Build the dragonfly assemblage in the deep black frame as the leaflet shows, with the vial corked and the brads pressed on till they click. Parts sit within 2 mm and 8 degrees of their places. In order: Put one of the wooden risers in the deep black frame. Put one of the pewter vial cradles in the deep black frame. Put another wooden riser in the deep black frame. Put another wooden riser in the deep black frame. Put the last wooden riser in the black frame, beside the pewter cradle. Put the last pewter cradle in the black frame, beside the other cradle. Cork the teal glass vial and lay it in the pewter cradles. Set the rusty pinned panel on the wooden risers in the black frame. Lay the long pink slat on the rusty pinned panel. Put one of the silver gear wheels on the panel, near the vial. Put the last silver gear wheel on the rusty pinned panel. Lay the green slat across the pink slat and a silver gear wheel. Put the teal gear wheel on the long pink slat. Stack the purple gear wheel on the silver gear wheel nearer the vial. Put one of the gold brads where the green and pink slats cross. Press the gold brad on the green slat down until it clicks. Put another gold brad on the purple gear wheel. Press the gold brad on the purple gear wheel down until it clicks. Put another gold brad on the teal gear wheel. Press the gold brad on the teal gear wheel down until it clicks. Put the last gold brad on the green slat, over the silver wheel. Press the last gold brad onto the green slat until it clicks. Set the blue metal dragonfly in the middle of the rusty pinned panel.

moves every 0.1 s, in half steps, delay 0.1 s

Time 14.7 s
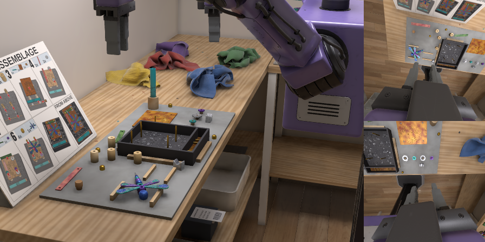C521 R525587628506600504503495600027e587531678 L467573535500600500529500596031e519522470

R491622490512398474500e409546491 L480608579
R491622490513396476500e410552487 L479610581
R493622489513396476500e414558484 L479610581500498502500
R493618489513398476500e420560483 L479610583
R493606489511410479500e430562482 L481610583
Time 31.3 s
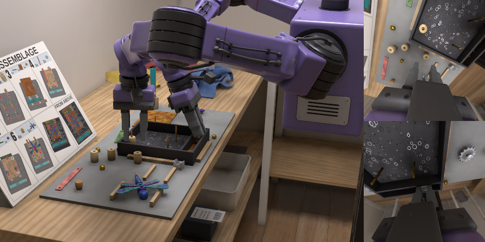C521 R515639580536593490526500597014e538550647 L475630551500600500600500498031e501549475

hold
hold
R500500500500500500510 L502512508500510498500
R500500500500500500508 L504524516498518499500
L505544519498522499500
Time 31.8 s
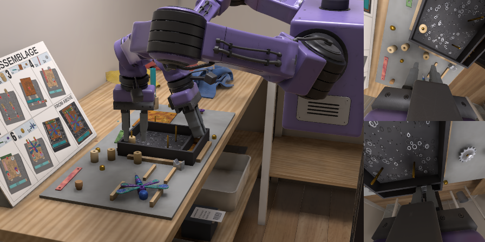C521 R515639580536593490526500597014e539550647 L475630551500600500600500497031e501549475

R500498502 L505556519500520500500
R500480502 L505558513500514500500
R499460502 L501550506e490528511
R496442507503500505500 L500538502e493524506
R493438520505502511500 L500528500
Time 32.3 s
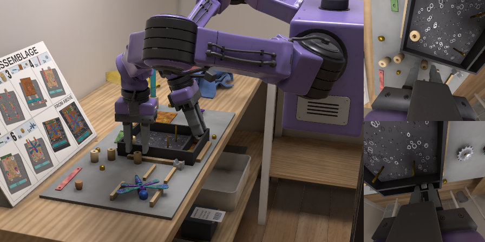C521 R515636581536593490526501597022e539548648 L475640554501600499599499485031e498554480

R481452550513504528500 L500516500
R470470579519508543500e553444540 L502508500500500500484
R461484602524510554500e561444547
R455488612527510561510e567446547
R454490616528510565500e568448541 L500500502
